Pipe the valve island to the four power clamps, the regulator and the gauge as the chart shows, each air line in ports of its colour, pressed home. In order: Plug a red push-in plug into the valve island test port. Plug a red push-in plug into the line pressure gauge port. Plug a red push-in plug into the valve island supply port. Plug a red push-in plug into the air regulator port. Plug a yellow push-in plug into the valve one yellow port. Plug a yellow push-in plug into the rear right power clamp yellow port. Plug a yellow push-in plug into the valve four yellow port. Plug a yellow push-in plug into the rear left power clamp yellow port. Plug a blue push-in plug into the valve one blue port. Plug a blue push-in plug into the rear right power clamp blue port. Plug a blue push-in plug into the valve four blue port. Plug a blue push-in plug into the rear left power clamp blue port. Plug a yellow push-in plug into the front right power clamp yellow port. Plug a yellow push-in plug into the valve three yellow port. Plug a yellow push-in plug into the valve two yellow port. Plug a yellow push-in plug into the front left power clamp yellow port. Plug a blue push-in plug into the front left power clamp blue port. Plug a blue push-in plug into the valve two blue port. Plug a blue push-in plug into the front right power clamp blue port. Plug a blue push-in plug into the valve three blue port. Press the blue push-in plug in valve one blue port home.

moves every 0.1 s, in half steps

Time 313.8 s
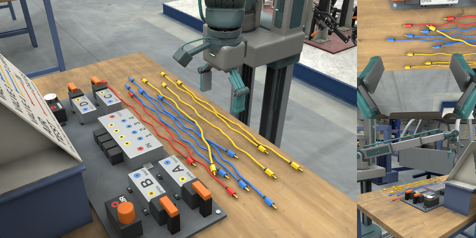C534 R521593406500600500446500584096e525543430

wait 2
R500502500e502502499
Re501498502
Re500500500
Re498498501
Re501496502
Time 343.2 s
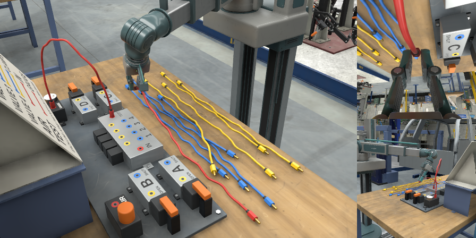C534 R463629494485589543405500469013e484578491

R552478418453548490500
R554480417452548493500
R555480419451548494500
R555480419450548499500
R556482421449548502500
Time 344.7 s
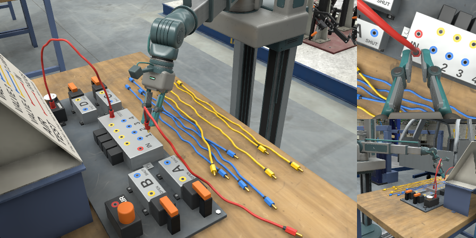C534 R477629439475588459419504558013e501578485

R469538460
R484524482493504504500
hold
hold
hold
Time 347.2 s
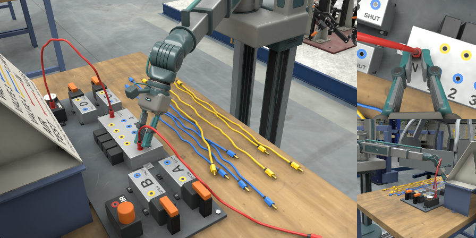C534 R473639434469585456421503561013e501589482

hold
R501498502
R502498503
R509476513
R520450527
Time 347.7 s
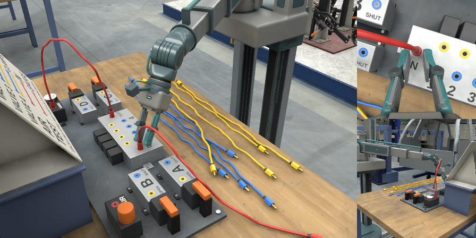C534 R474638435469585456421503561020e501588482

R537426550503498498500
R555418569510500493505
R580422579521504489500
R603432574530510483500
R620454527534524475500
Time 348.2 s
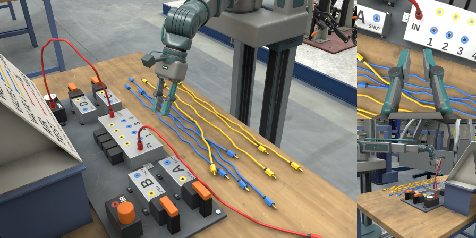C534 R488622449474591467423501564020e510573491

R628474469534538471500
R624492415533548469500
R617502383528554470500
R613510369525556469500
R610514364521556467500
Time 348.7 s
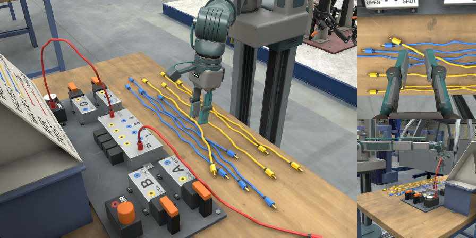C534 R510620434486599490445500584025e524566464

R609516362518556465500
R609518362514556462500
R610522364511556462500
R610528364508556461500
R608536365505558461500
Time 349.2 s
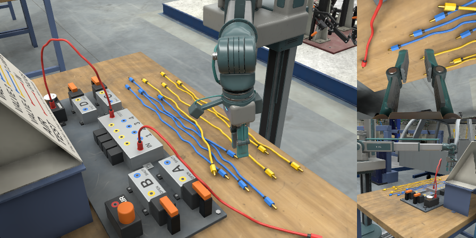C534 R535625404512599502486500599025e531569430

R607544368501558461500
R604552370498558461500
R602554374494558461500
R596554383493552464500
R585550397493542471500
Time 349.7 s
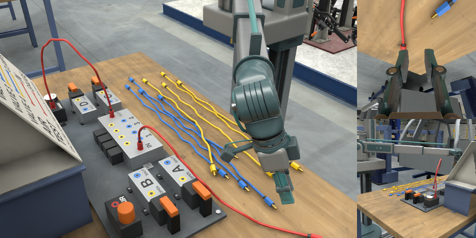C534 R554634380535594493522500598025e537580409

R558536429492528481500
hold
R510508486
hold
hold
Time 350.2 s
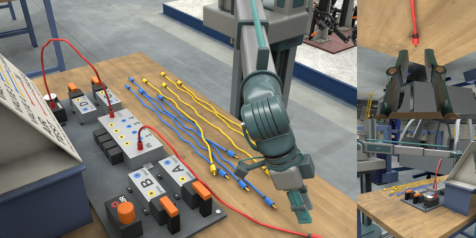C534 R561639371541590485534500594025e541586404

R505510497496500486497
R511520495489502472500
R516532492484502458500
R521538491481504448500
R524542489477504443500
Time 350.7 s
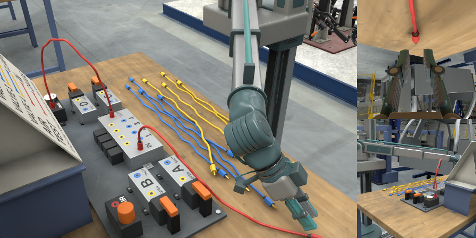C534 R564644370560577478535500594022e535595407

R524546489476504441500
R518548491480502451500
R508548495485502462500
R503534498
R502522499495502489478
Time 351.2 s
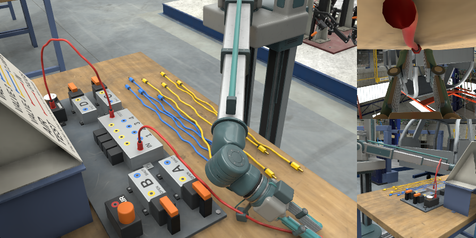C534 R567652369578554469536500593022e527616410

hold
hold
hold
hold
hold
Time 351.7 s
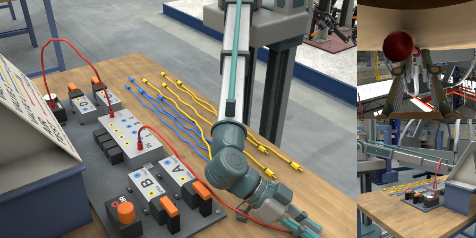C534 R567653369579553468537501593013e527618411

hold
hold
R500476500505500508500
R502448499509500518500
R504416499514498532500
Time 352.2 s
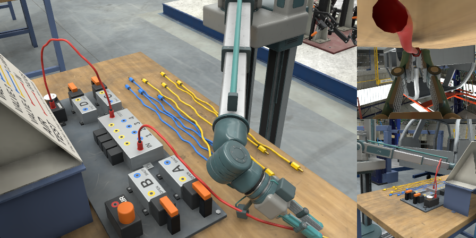C534 R567649368576558470537500593013e527614410

R507398500517498544500
R504386499521498553500
R497380499522498560500
R482382505523496561500
R462386511522492562500
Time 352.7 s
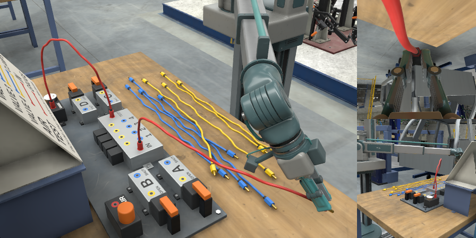C534 R567628369552583480535500594013e540581405

R432398520520484561500
R406408528519478559500
R378422536517474558500
R361432543514470555500
R351442547512466554500
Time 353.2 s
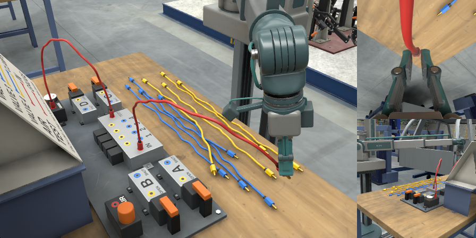C534 R546609375512599497519501598013e542556401

R346446550509464554500
R346448550506464553500
R345450551503464553500
R341458549501464552500
R339470545497460550500
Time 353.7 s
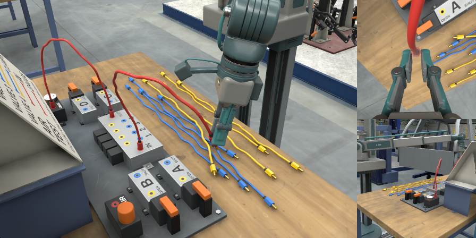C534 R514598385477597498494501600013e532547409

R338492534495456544500
R339516524495454539500
R346548509494452530500
R356572496494452523500
R370590487494454516500
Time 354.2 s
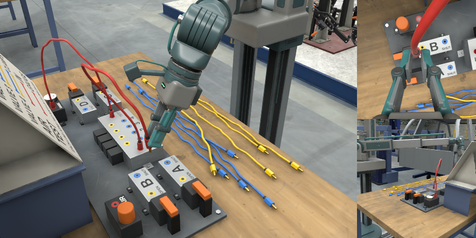C534 R483604388458589483463500593013e515554421

R383602481494458513500
R407616482494468509500
R432622480495478508500
R455614482494488506500
R469594485
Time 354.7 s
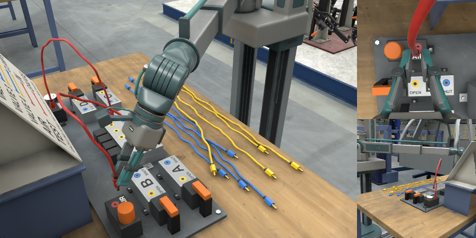C534 R467627384456586472447500585013e500576423

R480560491498498504500
hold
hold
hold
hold
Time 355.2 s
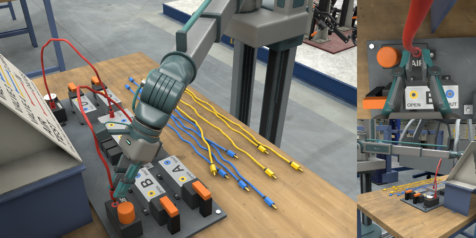C534 R465632383455585471446500584013e498583423

hold
hold
hold
R500506500
R498512501
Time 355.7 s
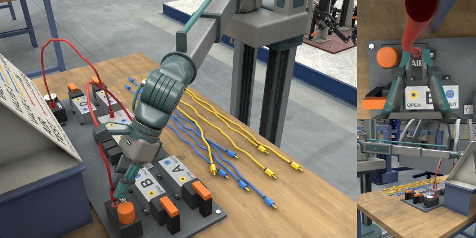C534 R465633383455585471446500584013e498583423

R498518501
R498520501
R500522500
R500522500
R500526500
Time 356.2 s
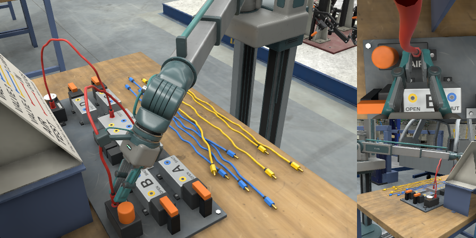C534 R465636383455585471446500584013e498586423

R500530500
R500526500
R499522498
R499514498502502496500
R499502498
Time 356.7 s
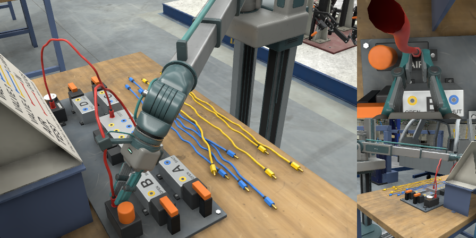C534 R465638383455584471446500584013e499589423

R500498500
hold
R500498500
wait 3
R500498500500500500510
R500498500500500500506
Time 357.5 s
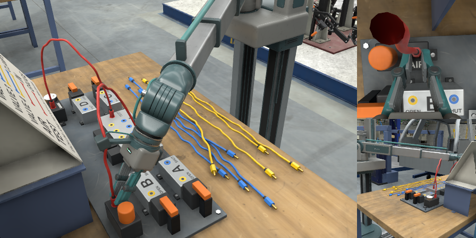C534 R465638383455585472447500585013e498588423

hold
hold
R503496501
R513476508
R529452519
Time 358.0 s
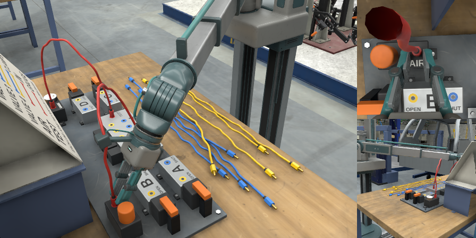C534 R466636384455585472447500585020e499587423

R553432534502500499500
R577426548502500496505
R604440564505500492500
R624454577507500488500
R637466585508500487500
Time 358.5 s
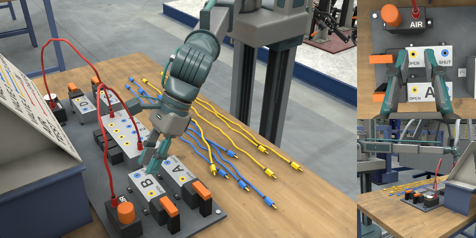C534 R484624395459587474447500585024e512575433

R642472589508500487500
R643474591509504485500
R642478589510512482500
R621486579512528478500
R598496563512544475500
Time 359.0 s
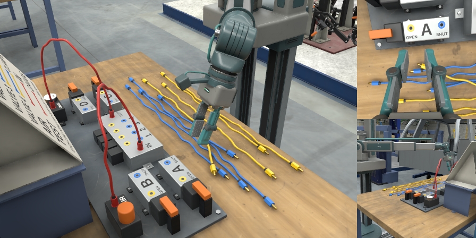C534 R512619413468593483454501589025e533568447

R561506542511556473500
R534512526510562475500
R513516513507564474500
R504518509504564473500
R501518509501564473500
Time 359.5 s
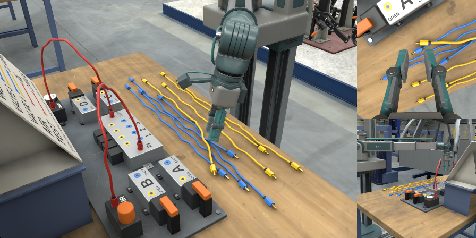C534 R518622418482598498496501600025e533567444

R499518510500564474500
R499518510498564475500
R499520510495564474500
R499520510494564476500
R499520510489564476500
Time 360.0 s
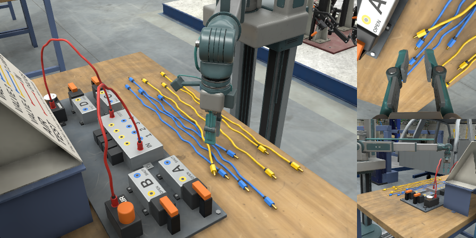C534 R518625420500600500540500592025e525569444

R499520513487564477500
R499520513486564478500
R500520514485564481500
R500520514484564482500
R500518514480564484500
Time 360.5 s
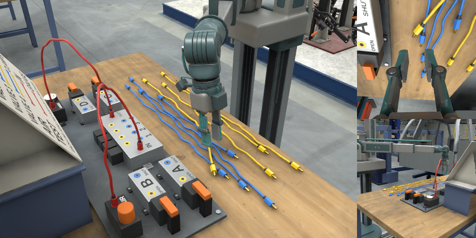C534 R518630422511599487576500565025e518573453

R501518516479564485500
R501520516478564488500
R502520518476564489500
R501520516476564492500
R502520518477562494500
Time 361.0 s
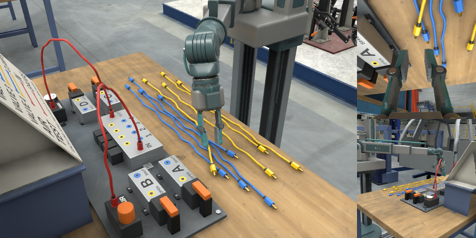C534 R518634426508594467597500525025e520579467

R504528521478556495500
R506534524480548499500
R506528520486532500500
R505514511493518500500
hold
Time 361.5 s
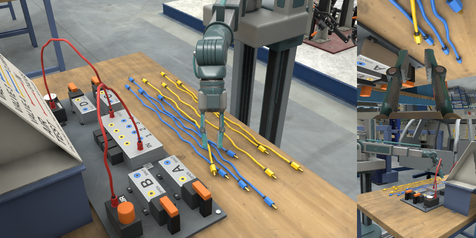C534 R519638429499590456600500499025e526585478

hold
hold
hold
R499512496486496500496
R499522491472494501500
R501532487460492500500
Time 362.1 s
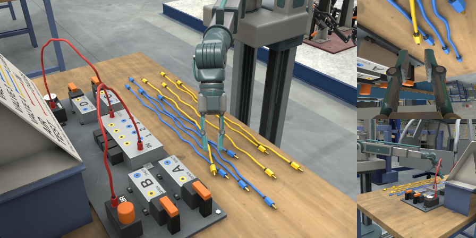C534 R519641428500586449600500500022e525588481

R502536484450490499500
R501542483444488498500
R499544484441488498500
R497546488451492498500
R496544493464496500500
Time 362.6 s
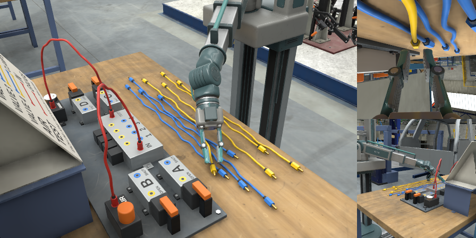C534 R520649425506562422600500508021e523606492

R496534498478498500500
R497522499490500499479
hold
R500508500500500500500
hold
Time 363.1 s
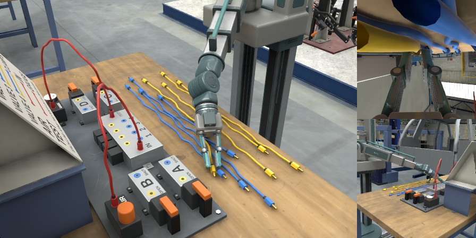C534 R519652425507556417600500508014e523613495

hold
hold
hold
hold
R491478501508500502500
